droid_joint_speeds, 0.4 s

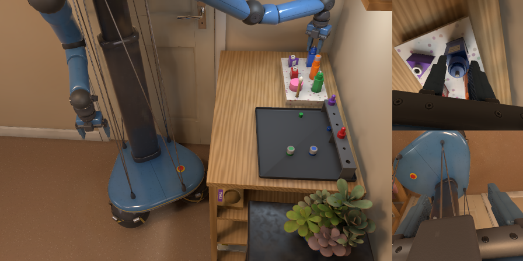R joints 8 -42 128 0 -94 12, 148 -225 807, -14 2 -99, -35 -94 3, 94. L joints 79 49 47 0 -96 -139, 203 821 944, 0 0 -100, 87 49 0, 36. Torso joints 717. Base. Camera 1224 -178 1821, -65 25 -72, 40 92 -5

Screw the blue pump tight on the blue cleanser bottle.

[0.00, 0.00, 0.00, 0.00, 0.00, 0.00, 0.00, 0.00, 0.00, 0.01, 0.00, -0.01, 2.24, 0.62, 0.000, 0.000, 0.000, 0.000]
